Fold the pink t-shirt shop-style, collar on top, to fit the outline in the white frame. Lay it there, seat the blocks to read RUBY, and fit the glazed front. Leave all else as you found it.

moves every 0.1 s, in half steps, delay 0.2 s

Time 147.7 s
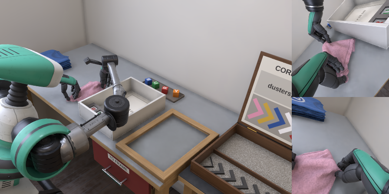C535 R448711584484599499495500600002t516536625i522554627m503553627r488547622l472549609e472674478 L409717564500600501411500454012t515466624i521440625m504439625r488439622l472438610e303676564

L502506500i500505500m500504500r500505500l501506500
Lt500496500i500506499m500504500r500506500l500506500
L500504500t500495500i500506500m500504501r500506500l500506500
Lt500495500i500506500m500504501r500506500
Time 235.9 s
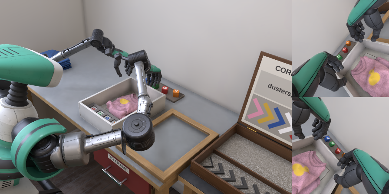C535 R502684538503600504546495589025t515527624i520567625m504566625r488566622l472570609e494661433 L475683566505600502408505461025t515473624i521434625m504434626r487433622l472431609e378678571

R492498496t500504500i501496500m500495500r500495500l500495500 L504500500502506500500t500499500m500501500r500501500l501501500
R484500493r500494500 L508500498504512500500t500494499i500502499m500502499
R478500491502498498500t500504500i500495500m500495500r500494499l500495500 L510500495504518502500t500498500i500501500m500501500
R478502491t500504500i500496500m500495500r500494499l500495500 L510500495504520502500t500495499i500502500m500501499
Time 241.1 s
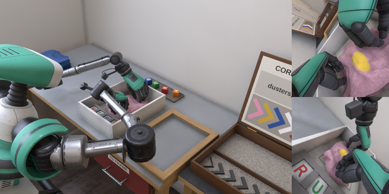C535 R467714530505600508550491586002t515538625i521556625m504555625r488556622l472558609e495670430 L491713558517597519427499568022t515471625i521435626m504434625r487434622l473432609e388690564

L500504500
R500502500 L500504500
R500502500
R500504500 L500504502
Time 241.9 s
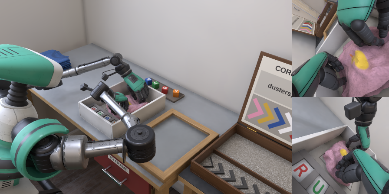C535 R467715530505600508550491586002t515539625i521556625m504555625r488556622l472558609e495670430 L491715559517597519427500568022t515471625i521435626m504434625r487434622l473432609e388691564

Rt500499500m500501500 L500504502500500500500
hold
Li500498500
hold
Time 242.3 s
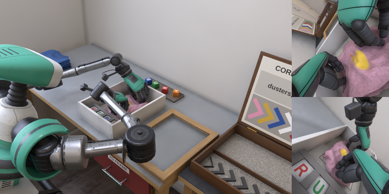C535 R467715530505600508550491586002t515538624i521556625m504555625r488556622l472558609e495671430 L491715559518597519427500569022t515472625i521435625m504434625r487434622l473432609e388691564

R504502504500502502500 L500502500
L500504498
R504502506500500500500 Li500498501
R504502506 L502504498
R506502506 Li500497501
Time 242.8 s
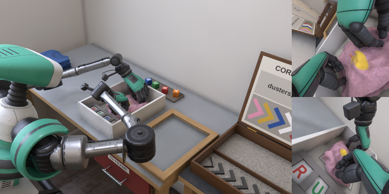C535 R468715530504600508550491586003t515538624i521555625m504555625r488556622l472558609e495671431 L491715558518597519427500568022t515472625i521435625m504434625r487434622l473432609e388691564

R506502504 L502504498
R506502504 L500504496
R506502504r500501500 Li501496501
R504502506m500501501 L502504498
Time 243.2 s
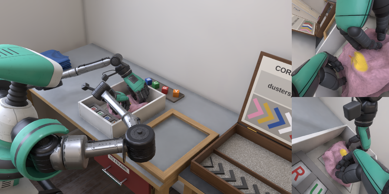C535 R469715531505600508550491586003t515538624i521555625m504555625r488555622l472558609e495671431 L491715558518597519427500568022t515472625i520436625m504434625r487434622l473432609e388691564

R504502506 L502504498i501496501
R506502506 L502504496
R506502504m500501501 Li501495502
R504502504 L502504496
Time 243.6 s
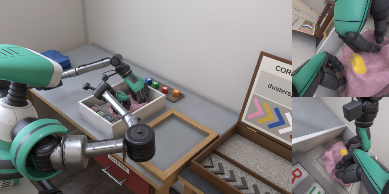C535 R470715532505600508550491586003t515538624i521555625m504555625r488556622l472558609e495671431 L491715557518597519427500568022t515472625i521435625m504434625r487434622l473432609e388691564

R504502506
R504504506t500501500 L502506496
R504504504r499500500
hold
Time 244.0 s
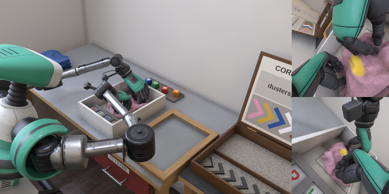C535 R471715533505600508550491586002t515538625i521555625m504555625r488556622l472558609e495671432 L491715557518597519427500568022t515472625i521435626m504434625r487434622l473432609e388691563

R502502502m500502501 Li500495500
hold
Rt500500499r500501500
hold
hold
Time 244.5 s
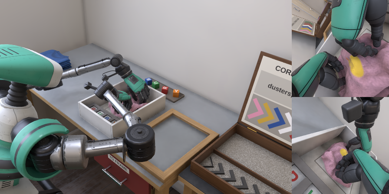C535 R471715533505600508550491586002t515538624i521555625m504555625r487556621l472558609e495671432 L491715557518597519427500568023t515472625i521434625m504434625r487434622l473432609e388691563

Rm500503501r501500500
R500498500
R500490500t500502500i500498500m500499500r500495500l500495500
R498482500t501506498i500496499m500497499r500494500l500494500
R498472500t501510497i500494498m500496499
R498466498t501507498r500497500l501497500 Li501496502
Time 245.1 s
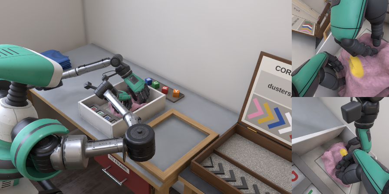C535 R471714533505600508550491586000t515539624i521554625m504555625r487554621l472555609e495670432 L491715557518597519427500568023t515472625i521434625m504434625r487434622l473432609e388691563

R500462498t500503499i500498499
R500462496t500495502i500502501m500503501r500506500l500506500
R502464496l500505500
R504464494l500505500
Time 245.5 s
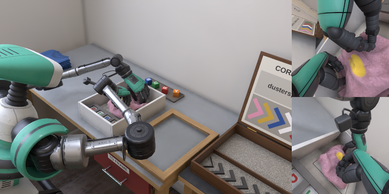C535 R471707533505600508550491586000t515543623i521553625m504552625r487550621l473551609e495668432 L491715557518597519427500568023t515472625i521434626m504434625r487434622l473432609e388691563

R507464488
R509466482
R513468477 Li501496500
R517470473
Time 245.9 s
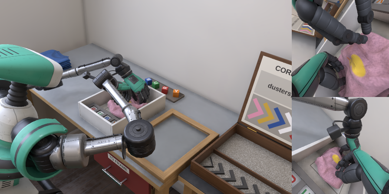C535 R471700531505600508550491586002t515538624i521555626m504555626r488556621l472557609e495665429 L491715557518597519427500568023t515472625i521435626m504434625r487434622l473432609e388691563

R517476471
R517478473 Li500496501
R515482475
R513486479
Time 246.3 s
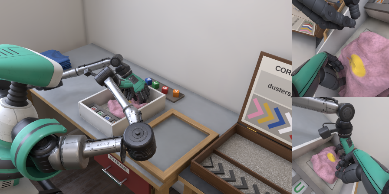C535 R474694526504600508550491586002t515538624i521555626m504555626r488556621l472558609e495664423 L491715557518597519427500568023t515472625i521434625m504434625r487434622l473432609e388691563

R507492488
hold
R502500500
hold
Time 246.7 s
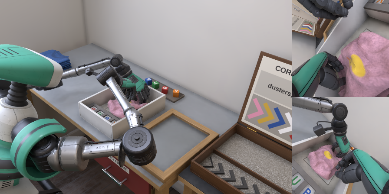C535 R476692522504600508550491586002t515538624i521555626m504555626r488556621l472558609e494664420 L491715557518597519427500568023t515472625i521434625m504434625r487434622l473432609e388691563

hold
R500500500 Li501497501
L500500500
R504498496 L500484500
R506496494 L500464500500500502500
R507494490 L498446500498500502500i500499500
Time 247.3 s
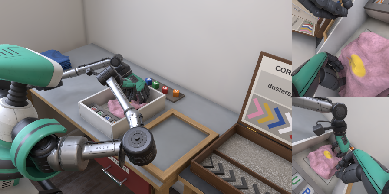C535 R477692522504600508550491586002t515538624i521555626m504555626r488556621l472558609e494664420 L491714557517597519427500568023t515472625i522433626m504434625r487434622l473432609e388691563

R507492490 L496442498498498502500i499502500
R509492488498500500500 L496446498496492502500i499503499
R511492487 L496452500496484502500
R513492487 L494458502494476502500
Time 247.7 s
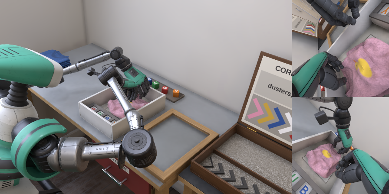C535 R478691520504600507550491586002t515538624i521555626m504555626r488556621l472558609e494664418 L491703557516597518426500567023t515472625i521433626m504434625r487434622l473432609e390686563

R513490487 L492460502492472502500
R513488487500502500500 L490462503492470502500
R515488487500504500500 L488466503492468502500
R515488487500506500500 L486468505492468500500
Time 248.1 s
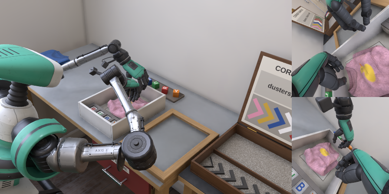C535 R481689517504600507550492586002t515538624i521555626m504555626r488556621l472558609e494664415 L489695557511598515415502552023t515472625i521435625m504434625r487434622l473432609e389682564

R515488487500506500500 L486472507492468500500
R515488487500506500500 L488474507492466500500e487484511
R517488487500506500500 L490476507492466502500
R517488487500506500500 L490478507492466500500
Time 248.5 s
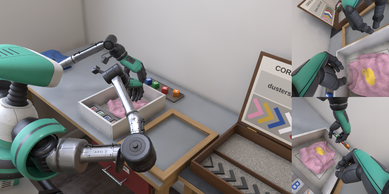C535 R484687515504600507554492584002t515538624i521555626m504555626r488556621l472558609e493664412 L487690558507599512405503531023t515472625i521435625m504434625r487434622l473432609e387680566

R515488487500506500500e495488488 L490480507494468498500
R515488487500506500500e495490488 L490482509494468498500
R515488489500506500500 L490482507494468498500
R515490489500506500500 L492484506494468498500
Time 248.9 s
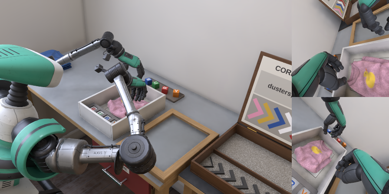C535 R487685513505600507557492582002t515538624i521555626m504555626r488556621l472558609e493663411 L485686559506599509401505511023t515472625i521435625m504434625r487434622l473432609e385678567

R515492489500508500500 L492488506494470498500
R515490489 L492490508494472498500
R513490489500506500500 L492490508496474498500
R511490489498506500500 L494492508496476498500
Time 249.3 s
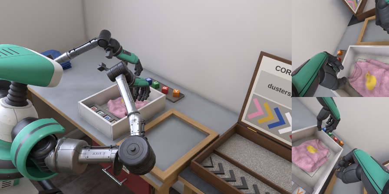C535 R491682510505600507561492579002t515538624i521555626m504555626r488556621l472558609e492662409 L483683561506600505401506486023t515472625i521435625m504434625r487434622l473432609e384677568

R512492491 L494494506496478498500
R510494493500504500500 L494496506496480500500
R508496494 L496498506498484500500
R504496496 L498498502498490500500
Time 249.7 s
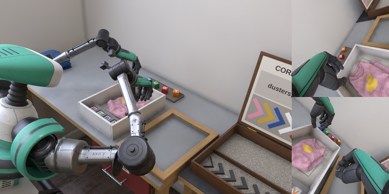C535 R493681508505600506564492577002t515538624i521555626m504555626r488556621l472558609e492662408 L482682562506600503405507470023t515472625i521435625m504434625r487434622l473432609e383676568

hold
hold
L498500500t500501500l500499500
R496502504500498500500t500494500i500506500m500506500r500505500l500506500 L494502494500502500500t500505500i500495500m500495500r500495500l500495500
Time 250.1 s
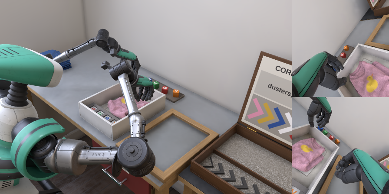C535 R494680508505600506564492576002t515538624i521555626m504555626r488556621l472558609e492662407 L482682563506600502406506466023t515472625i521435625m504434625r487434622l473432609e383676568

R493504510500494500500t500489500i500511500m500512500r500509500l500507500 L487502489498502500500
R491506516500492502500t500486500i500515500m500513500r500511500l500513500 L481504485498504502500
R491508516498490502500m500510500r500510500 L479506485496504502500
R489510519498488504500r500507500l500507500 L477508483496504502500
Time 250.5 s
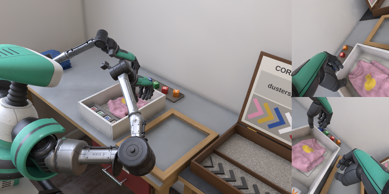C535 R493681510504600507562492578022t515528624i521566626m504566625r488565621l472566609e492662408 L480682561506600501406506467032t515476625i521430625m504430625r487429622l473428609e382677569

R487512519500488504500 L475510481496504502500
R485514521500488504500 L475512479496506502500
R485516521500486502500 L475514479494506502500e480508509
R483518521500484504500 L475514479494504502500
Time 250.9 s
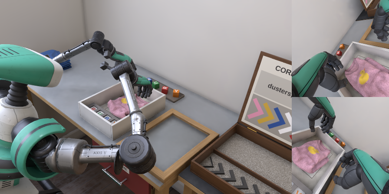C535 R490684514501600506555494583033t515523624i521571626m504571625r488572621l472573609e493663411 L475684557504600499405504470032t515477625i521430625m504429625r487429622l473427609e379679571

R483520521500484504500 L475516479494504502500
R483520521500486504500 L477520479494506502500
R483522521498486504500 L479520481496506502500
R483524519498486504500 L479520483496504502500
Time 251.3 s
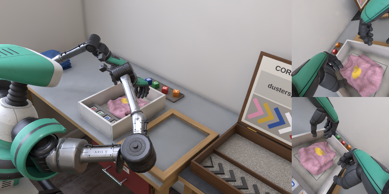C535 R487688518498600506546496589033t515523624i521571626m504571625r488572621l472573609e494665414 L470688553503600495404502474032t515477625i521430625m504429625r487429622l473427609e375682572

R481524519498486502500 L479522481
R481526519500488502500 L481524483
R483528517500490502500 L483526485
R483528515500490504500 L485526485
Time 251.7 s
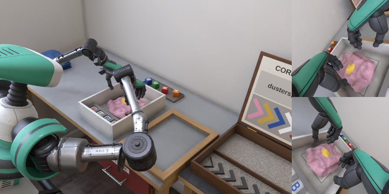C535 R483693522496600504538498593033t515523624i521571626m504571625r488572621l472573609e494667417 L466692549502600493403500475032t515477625i521430625m504429625r487429622l473427609e372685573

R483528513498490504500 L485526485498500500500
R483526513498490502500 L487526489
R485526511500492502500 L489524491
R486524509500492502500 L491522490
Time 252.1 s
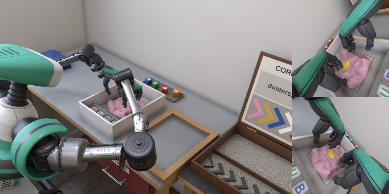C535 R480699525493600503531500595033t515523624i521571626m504571625r488572621l472573609e495669420 L463698546502600492403500475032t515477625i521430625m504429625r487429622l473427609e369688574

R488520507500494502500 L494518492
L496512496
R496504500500498500500
R500500500
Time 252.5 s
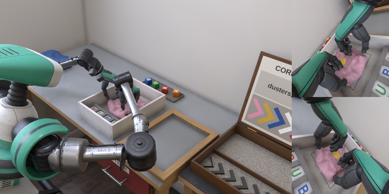C535 R478703526492600502527500596033t515523624i521571626m504571625r488572621l472573609e495670421 L462702545502600492403500475032t515477625i521430625m504429625r487429622l473427609e367691574

hold
hold
R498506500e500494498 L498504498
R498512498 L498512498
R498518498 L498520498498500500500
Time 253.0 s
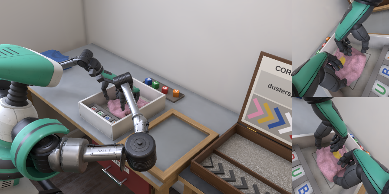C535 R478703526492600502526500596033t515523624i521571626m504571625r488572621l472573609e495670421 L462702545502600492403500475032t515477625i521430625m504429625r487429622l473427609e367691574

R498520498 L500522498
R498524500 L500524498
R498526500 L498524498e490506501
R498526500 L498524498500498500500e488506501
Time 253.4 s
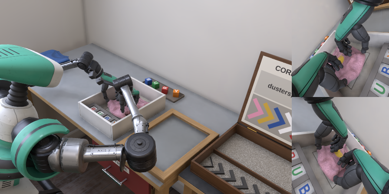C535 R477707526492600502526500596033t515523624i521571626m504571625r488572621l472573609e495671420 L462706544502600491403500475032t515477625i521430625m504429625r487429622l473427609e366693574

R498524498 L498524498e490508501
R498520498500500502500 L500522498
R498518500 L500518500
R500508500
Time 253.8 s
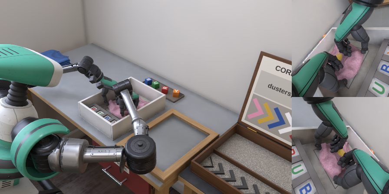C535 R477712526492600502526500596033t515523624i521571626m504571625r488572621l472573609e495673420 L462711544502600491403500474032t515477625i521430625m504429625r487429622l473427609e364695574

L498502498
hold
hold
hold
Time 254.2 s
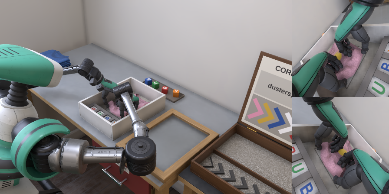C535 R477714526491600502527500596033t515523624i521571626m504571625r488572621l472573609e495674419 L462713544502600492403500474032t515477625i521430625m504430625r487429622l473427609e364695574

Lm500500501
Rt500502500i500497500m500499500r500499500l500499500 Lt500497500r500502500l500501500
Rt500506500i500493500m500495500r500495500l500495500 Lt500493500i500504500m500505500r500506500l500505500
L500500500t500494500m500506500
Rt500505500i500493500m500495500r500495500l500495500 Lt500495500i500504500m500506500r501506500l500505500
Rt500504500i500493500m500495500r500495500l500494500 Lt500495500i500504500m500506500r500506500l500505500
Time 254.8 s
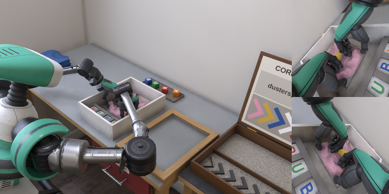C535 R477714526491600502527500596026t515527624i521567626m504568625r488568621l472570609e495674419 L461713544502600491403500474026t515472625i521432625m504432626r487433622l473430609e364695574

Rt500504500i500493499m500495500r500495500 Lt500495500i500504500m500506500r500506500l500505500
Rt500504500i500492499m500495500r500495500l500494500 Lt500495500i500505500m500506500r500506500l500505500
Rt500505500i500493500m500495500r500495500l500494500 Lt500495499i500505500m500506499r500506500l500505500
Rt500505500i500494500m500495500r500495500l500494500 Lt500494499i500505500m500507499r500506500l500505500
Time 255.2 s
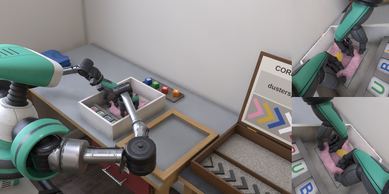C535 R477714526491600502527500596014t515531625i521559626m504562625r488562621l472563609e495674419 L462713544502600491403500474014t515467625i521437625m504439626r487440622l473437609e364695574

Rt500506500i499493499m500494500r500495500l500494500 Lt500495500i500505500m500506500r500506499l500505500
Rt500507499i499492498m500494499r500495500l500494500 Lt500496500i500506500m500506500r500506499l500505500
Rt500508499i500492498m500494499r500495500l500494500 Lt500494500i500506500m500507499r500506500l500505500
Rt500504499i500496499m500494499r500495500l501495500 Lt500492499i500507499m500508498l500505500
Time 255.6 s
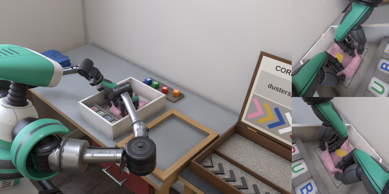C535 R477714526491600502527500596007t515534626i521554626m504556626r487556622l472555610e495674419 L462713544502600491403500474005t515463625i521442626m504444627r487448622l472443609e364695574

Rm500494500r500495500 Lt500495499i500508499l500505500
Rm500493499r500495500 Lt500496498i500508498m501503498
Rt501517495i499491497m500496497 Lt500492498m501504498
Rt503532488i498483493m501493495 Lt502476491i498511495m501508496
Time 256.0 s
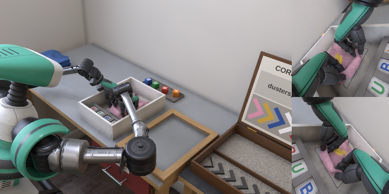C535 R477714526491600502527500596005t515532626i522553626m504552627r487549622l473550610e495674419 L462713544502600491403500474003t515464626i522446627m503448627r487453622l472450609e364695574

Rt505545478i497476489m501490493 Lt504462483i498518492m501512494
Rt506545476i497476488m501488493 Lt506456476i498523489m501514493
Rt506544477 Lt506457476m501514492
hold
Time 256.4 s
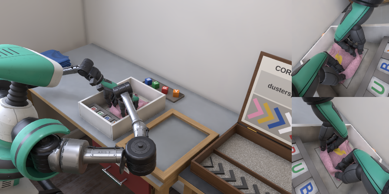C535 R477714526491600502527500596002t515535626i521552626m503553626r487547622l473549610e495674419 L462713544502600491403500474000t514462625i518446626m505448627r487453622l472451609e364695574

Ri497474487m503487493
Li499524488
Rt506543477
Rm499486493
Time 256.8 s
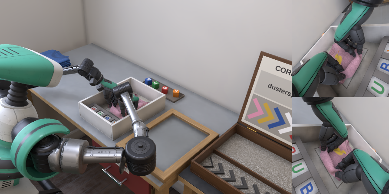C535 R477714526491600502527500596002t515536625i522552626m505553626r487547622l473549610e495674419 L462713544502600491403500474000t515461625i520446626m501449626r487453622l472451609e364695574

hold
Lm504513494
hold
Rt505542477
